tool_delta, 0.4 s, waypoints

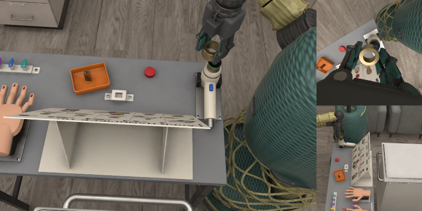R 172 663 514, -2 100 -1, 69 1 -72, 47. Camera 844, 4 89 45, 100 -4 0

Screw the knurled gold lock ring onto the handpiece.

R513515512499502492491
